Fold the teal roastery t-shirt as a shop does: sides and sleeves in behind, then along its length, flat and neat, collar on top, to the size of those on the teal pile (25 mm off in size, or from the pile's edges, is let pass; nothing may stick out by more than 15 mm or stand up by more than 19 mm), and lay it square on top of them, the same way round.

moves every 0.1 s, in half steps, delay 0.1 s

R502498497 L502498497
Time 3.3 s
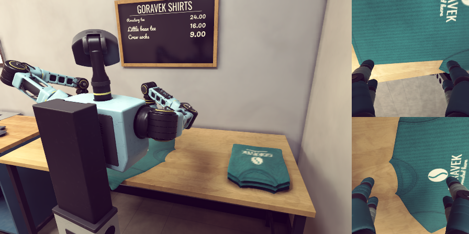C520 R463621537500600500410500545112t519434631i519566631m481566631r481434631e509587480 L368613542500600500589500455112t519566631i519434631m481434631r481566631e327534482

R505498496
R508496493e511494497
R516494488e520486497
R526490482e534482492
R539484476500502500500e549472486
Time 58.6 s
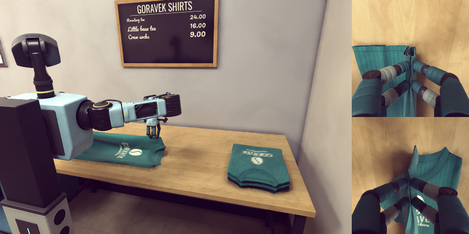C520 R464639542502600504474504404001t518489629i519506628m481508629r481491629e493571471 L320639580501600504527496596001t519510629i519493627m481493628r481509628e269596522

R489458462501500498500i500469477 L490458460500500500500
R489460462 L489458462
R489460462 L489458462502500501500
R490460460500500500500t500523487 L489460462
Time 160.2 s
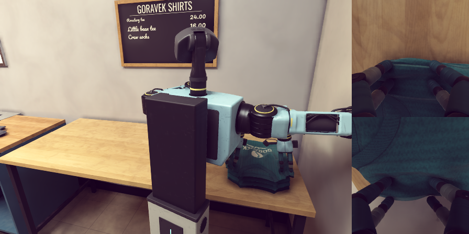C520 R626647472516598494536499593066t519458631i519541631m481540632r481460631e640570406 L566647489483598504526501596065t519541631i519460631m481459631r481541631e518571534

R499458502503498506500 L498456499498502495500r500520500
R501454507505498512500 L502454501498502492500t500510499
R503454511506496515500 L506452501499502490500t500503500
R505452516505496516500i500501500 L511448501499502490500
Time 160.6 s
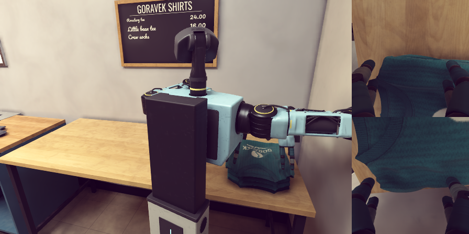C520 R626639473512599497536499593112t518434631i519566631m481565631r481435631e639570403 L566639489487599503527501596112t519566631i519435631m481435631r481566631e517567535

R507452520505496516500 L514446503497502489500
R507450524505496516500 L519444503497504489500
R510448528505496516500 L523442504497502489500
R509448530505496516500 L523442504497502489500
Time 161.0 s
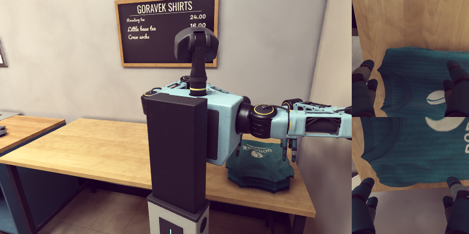C520 R628631477502600500533500594112t518434631i519566631m481566631r481434631e639569402 L569630490493600501529501596112t519566631i519434631m481434631r481566631e515563536

R510448531504496514500 L523444504499502490500
R508456527503496511500 L520452502499502490500
R504468521502498508500 L515464502
R502480513 L508478502
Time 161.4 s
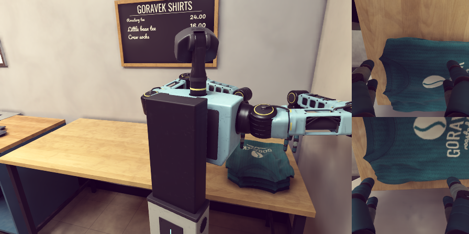C520 R630623482493600502531501595112t518434631i519566631m481566631r481434631e639567405 L574621490499600500530500595112t519566631i519434631m481434631r481566631e514560536

hold
L498496499
L498498499
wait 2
R497494501501500503500 L496494503
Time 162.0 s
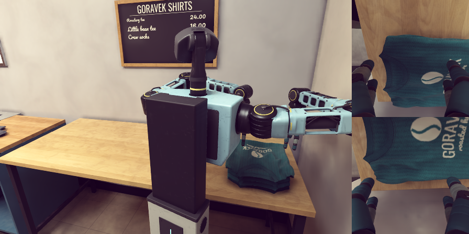C520 R630621483492600502531500595112t518434631i519566631m481566631r481434631e640566406 L575619490500600500530500595112t519566631i519434631m481434631r481566631e514559536

R495488502502500505500 L495490509
R493478505504500509500 L492480518
R491470509504500514500 L490470526
R487462511506500517500 L488462534
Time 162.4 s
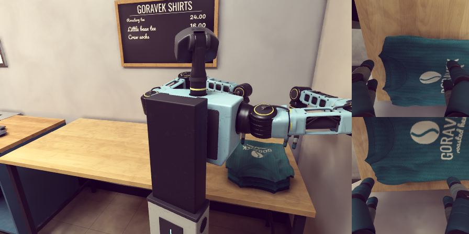C520 R629619484488599503531500595112t518434631i519566631m481566631r481434631e640566406 L575617492500600500530500595112t519566631i519434631m481434631r481566631e513558537

R486458513505498519500 L488456539
R486456513507498520500 L489456540
R486456513506500522500 L489456540501502498500
R486456513506500522500 L488454542
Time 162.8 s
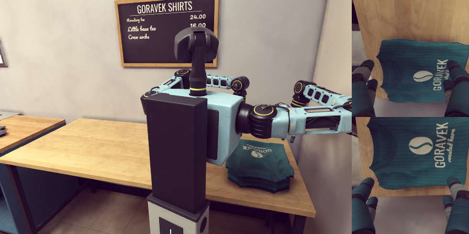C520 R627612486477597507530500595112t518434631i519566631m481566631r481434631e640565406 L573609499500600500530500595112t519566631i519434631m481434631r481566631e508555539

R486456513506500522500 L488454542
R486458513504500521500e500486512 L488458539500500500500
R486462513505500519500 L490462535
R490470510504500514500 L492470527
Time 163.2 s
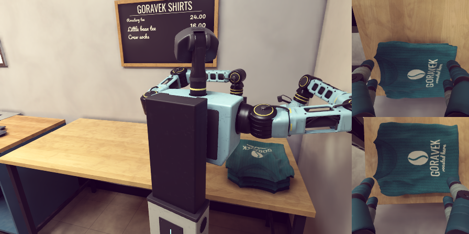C520 R625604489465593510530501595112t518434631i519566631m481566631r481434631e640564407 L572602506501600500531500595112t519566631i519434631m481434631r481566631e504553541

R493480505504500509500 L493478517
R495488502 L495488509
R496494500501500503500
hold
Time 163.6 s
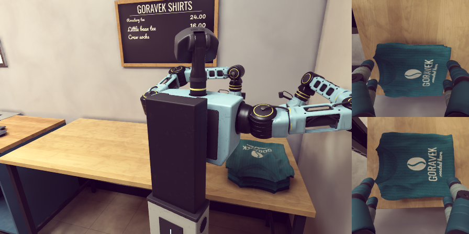C520 R624601490460591512530501595112t518434631i519566631m481566631r481434631e640563408 L571599509501600500531500595112t519566631i519434631m481434631r481566631e502552542

hold
R499502497t500503500i500496500m500497500r500503500 L495502497t500497500i500503500m500503500r500496500
R503504495499500497500t500506502i500490503m500491503r500510503 L491504495t500493502i500511503m500510503r500490503
R509508489t500504500i500495500m500496500r500505500 L486510492499500497500t500496500i500505500m500504500r500496500
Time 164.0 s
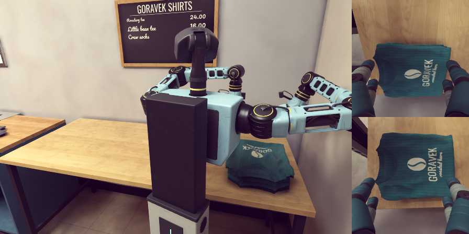C520 R624601490459590512530501595112t518436631i519564631m481564632r481436631e640563408 L571599509500600500531500595112t519564631i519436631m481436631r481564632e501552542

R515512485498500495500t500504499i500496499m500497499r500504499 L483516490t500496499i500504499m500503499r500497499
R522518480498500492500i500498499 L476524486498500495500i500502499
R526524478497500489500t500504500i500496500m500493499r500503500 L469530485498500495500t500496499i500503499m500508499r500493499
R531530474497500489500t500506500i500495500m500496499r500505500 L466536483497500494500t500495500i500505500m500504500r500496500
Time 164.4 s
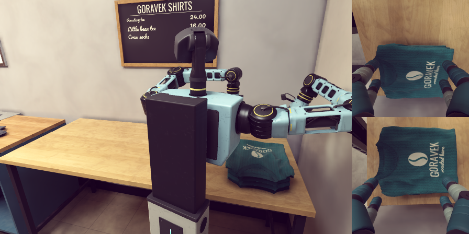C520 R628604487462592511530501595101t518441631i519558631m481559631r481441631e640564406 L568602508503600500531499595101t519559631i519442631m481441631r481559631e499553543

R534534471496500486500t500506500m500491500r500505500 L464540482497500494500t500494500i500505500m500505500r500491500
R535538469496500486500t500505500i500496500m500496500r500504500 L463544480497500494500t500494500i500505500m500504500r500496500
R535540469496500486500t500505500i500496500m500495500r500504500 L466546479498500492500t500494500i500505500m500504500r500491500
R532540472496500486500t500505500i500496500m500495500r500505500 L465546481t500494500i500505500m500505500r500496500
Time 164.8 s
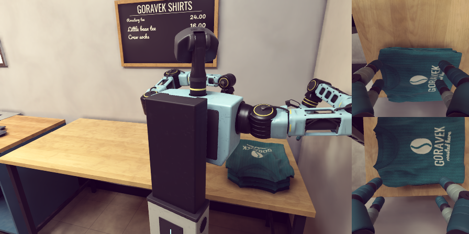C520 R634610482469595509530501595089t518448631i519553631m481552631r481446631e639566403 L563609505507600498530500595088t519552631i519448631m481447631r481552631e494556546

R529540473496500486500t500505500i500490500r500510500 L467548482497500494500t500494500i500505500m500510500r500496500
R528542474494500485500t500505500i500491500m500495500r500505500 L469548483497500494500t500494500i500505500m500505500r500496500
R525542475496500486500t500505500i500491500m500495500r500509500 L473548483498500492500t500494500i500510500m500509500r500491500
R522542478497498485500t500505500i500496500m500495500r500505500 L474548485498500492500t500494500i500505500m500504500r500496500
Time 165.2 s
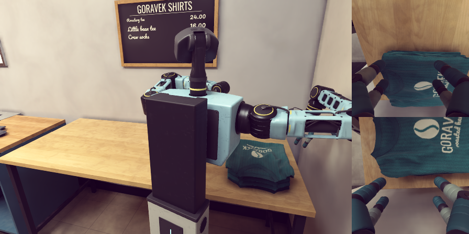C520 R640618478476597506530501595074t518454631i519545631m481547631r481454631e638568399 L557618502511599497530500595075t519544631i519453631m481454631r481546631e490560548

R519544478497500485500t500505500i500496500m500490500r500510500 L476548485498500492500t500494500i500505500m500510500r500491500
R516544479496500486500t500505500i500496500m500495500r500505500 L478550486497500494500t500495500i500505500m500505500r500496500
R512546482496500486500t500505500i500490500m500491500r500505500 L480550487498500492500t500495500i500510500m500505500r500491500
R509546484496500486500t500505500i500495500m500495500r500505500 L482550488t500495500i500505500m500505500r500495500
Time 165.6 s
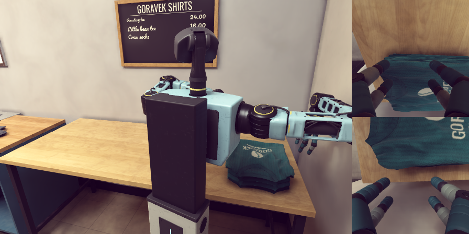C520 R644625474483598505530501595064t518460631i519540631m481540631r481462631e637570397 L554625499515599496530499595063t519538631i519459631m481462631r481539631e487564550

R508546486496500486500t500510500i500495500m500490500r500505500 L483550489498500492500t500495500i500505500m500505500r500495500
R502546488496500486500t500505500i500495500m500495500r500505500 L487550490498500492500t500495500i500505500m500505500r500495500
R500548488496500486500t500505500m500495500r500505500 L487552490498500492500t500495500i500510500m500505500r500495500
R496548491497500489500t500505500i500495500m500495500r500505500 L490552492t500495500i500505500m500505500r500495500
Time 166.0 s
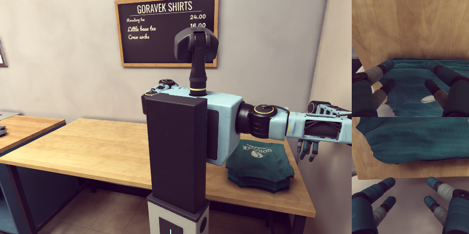C520 R646634472491600502530501595048t518468631i519533631m481531631r481467631e637571396 L552635497520598494530499595048t519531631i519467631m481467631r481532632e484570550

R495550493499500490500i500494500m500495500r500505500 L491552491498500495500t500495501i500505500m500505500r500494500e498526499
R495550493499500493500t500505500m500495500r500505500 L495552493t500496501i500504500m500505500e504526497
R495552493498500495500t500506499i500490498m500491498r500510498 L495554493t500494498i500512497m500511497r500489497e503526499
R492550493498500495500t500513496i500480494m500480494r500520494 L496550495499500497500t500487496i500521494m500521494r500479494e501528498
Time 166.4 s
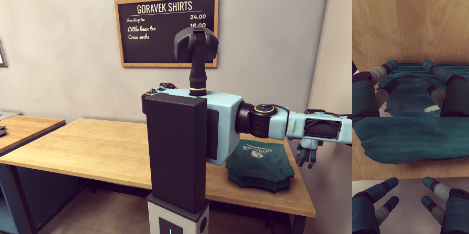C520 R645643470497600501530500595037t518474631i519527631m481526631r481473631e637572396 L551645496523597493530499595035t519526632i519474631m481473631r481526632e484574550

R494546494t501500500i500499500m500501500r500501500 L496546495t500501500i500499500m500501500r500501500e501526498
R494536494500500496500t500496501i500505501m500506501 L497538496500500496500r500506502e498522499
R496530495 L497532496t500507502e501518498
R497520498i500505501 L497520496m500495501
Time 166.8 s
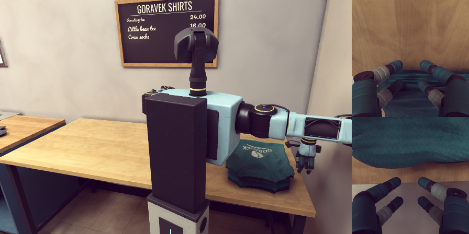C520 R645651469499600500530501595029t519477630i519522630m481522630r481478630e637573397 L551653495524597493530499595030t519524631i519478630m481478630r481522631e484579550

R497514498m500502501 L497514498r500502500
L498506499
hold
hold
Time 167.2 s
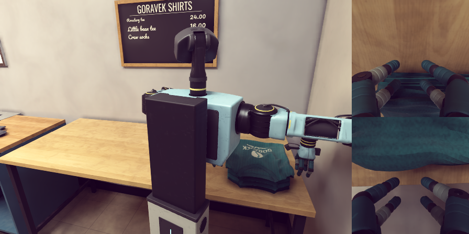C520 R645654469499600500530500595033t518475631i519525631m481525631r481475631e637574397 L551655495525597493530499595034t519525631i519475631m481475631r481525631e484581550

hold
hold
hold
L500500500
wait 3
Rt500504500i500495500m500494500r500505500
R497498498499500497500
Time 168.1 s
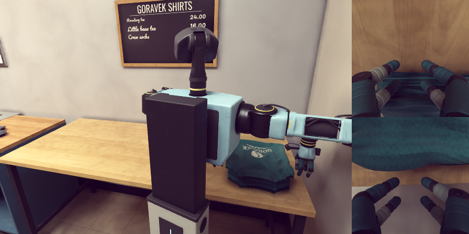C520 R645654469499600500530500595033t518475631i519525631m481525631r481476631e637574397 L551655495525597493530499595034t519525631i519475631m481475631r481525631e485581550

Rt500504500i500495500r500505500
Rt500503500i500495499m500494499r500505499
R497498498500500500500t500510497i500484495m500484494r500516495
Rt500502500i500495499m500495499r500505499
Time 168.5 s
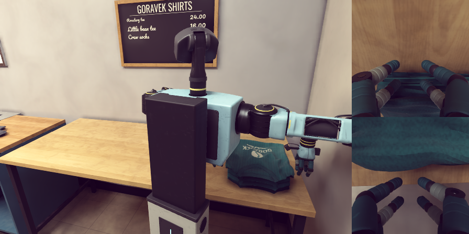C520 R645654469500600500530500595021t518481631i519518631m481518631r481482631e637574397 L551655495525597493530499595034t519525631i519475631m481475631r481525631e485581550

Rt500499501i500503501m500504501r500496501 L498498499
R496498500t500496502 L501498498
R494498499
R490498497i500503501 L504498497
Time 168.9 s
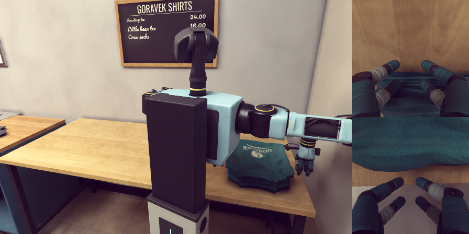C520 R644654469500600500530500595019t518482631i519517630m481517631r481482631e637574397 L552655495525597493530499595034t519525631i519475631m481475631r481525631e485581550

R489496496 L505498496500498500500
R489496496 L506498497
R489496496 L506498497
R489496496 L506498497
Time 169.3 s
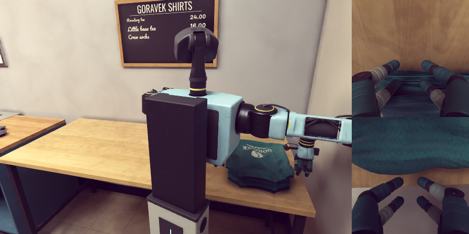C520 R643654468500600500530500595021t518481631i519519631m481519631r481481631e637574396 L553655495525597493530499596034t519525631i519475631m481475631r481525631e486581549

R489496496 L505496496
R488496498 L505496496
R488496498 L505498498
R488498498 L505498498
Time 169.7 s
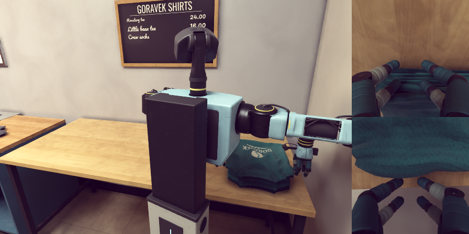C520 R641653468500600500530500595021t518481631i519519631m481519631r481481631e637574396 L554654494525597493530499596034t519525631i519475631m481475631r481525631e487581549

R489498499 L506498497
R488496500 L506496497
R488496500 L506496497
R487496499 L506496497
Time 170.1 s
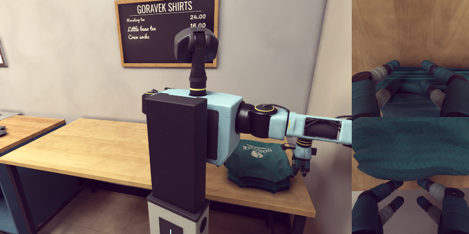C520 R640653468500600500530500595021t518481631i519519631m481519631r481481631e637574395 L556654494525597493530499596034t519525631i519475631m481475631r481525631e489581549

R487496499 L506496497
R487496499 L506496497
R487496502
R489496503 L504498497
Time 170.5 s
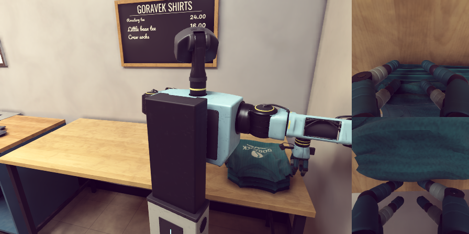C520 R638652468500600500530500595021t518481631i519519631m481519631r481481631e637574395 L557653493525597493530499596034t519525631i519475631m481475631r481525631e490581548

R490498501 L504498497
R493498501
R494498499
L498498499
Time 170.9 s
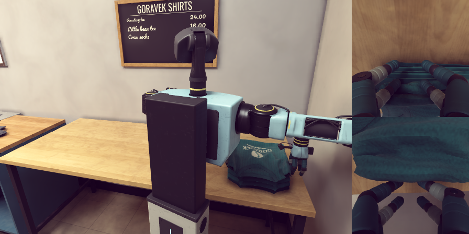C520 R637652468500600500530500595021t518481631i519519631m481519631r481481631e637574396 L558653493525597493530499596034t519525631i519475631m481475631r481525631e491581548

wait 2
R500498500 L496500500
R503500499
R505500498 L490502501
R509500496 L486502501
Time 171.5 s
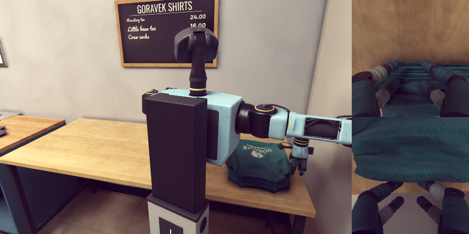C520 R637652468500600500530500595021t518481631i519519631m481519631r481481631e637574396 L558653493525597493530499596034t519525631i519475631m481475631r481525631e491581548

R511498497 L482502504
R514498496 L482500504
R513498498501500498500 L481500505
R513498498t500497500i500503500m500503500r500497500 L482500504t500503500i500497500m500497500r500503500
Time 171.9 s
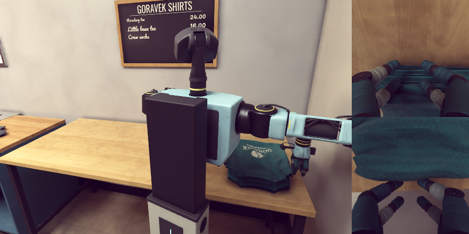C520 R639652468500600500530500595021t518481631i519519631m481519631r481481631e637574395 L556654494525597493530499596034t519525631i519475631m481475631r481525631e489581549

R513498498 L482498504498502499500
R513496498t500495500i500505500m500505500r500495500 L484498505t500505500i500495500m500495500r500505500
R513494498 L483496506m500496500
R513490498t500495500i500505500m500505500r500495500 L483494506t500505500i500494500m500494500r500506500e487490502
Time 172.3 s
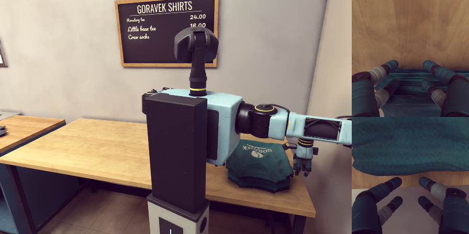C520 R641652468500600500530500595026t518479631i519521631m481521631r481479631e636574395 L554654494525597493530499595039t519528631i519473631m481473631r481527631e485581550

R512490500i500504500m500504500 L483492506e490486501
R510490499t500495500i500505500m500505500r500495500 L484492505t500505500i500494500m500494500r500506500
R507492499t500496500i500504500m500504500r500496500 L487494502
R504492500m500503500 L490496501
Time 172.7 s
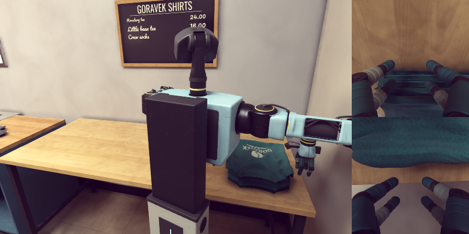C520 R644651468501600500530500595038t518473631i519527631m481527631r481473631e636574395 L551652496525596492530500595051t519534631i519467631m481467631r481533631e483579550

hold
hold
hold
R498496499t500496500i500504500m500504500r500496500 L498496499502500501500t500503500i500497500m500497500r500503500
R498492499t500494500i500506500m500506500r500494500 L498490499t500506500i500494500m500494500r500506500
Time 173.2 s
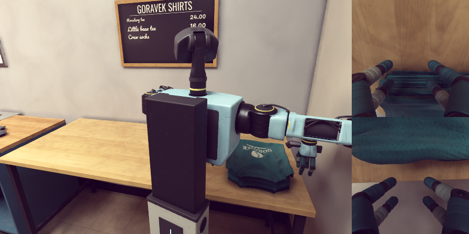C520 R645650468501600500530500595043t518470631i519529631m481530631r481470631e636574395 L550652496525596492530500595055t519536631i519464631m481464631r481536631e482579550

R498484499t500494500i500507500m500506500r500494500 L498482499501500503500
R497476501t500496500m500505500r500495500 L498476499503500504500t500505500i500495500m500495500r500505500
R496466503501500503500t500495500i500506500m500506500r500494500 L500466500502500505500t500505500i500495500m500495500r500505500
R497460505t500495500i500506500m500506500r500494500 L503460499503500506500t500505500i500494500m500494500r500506500
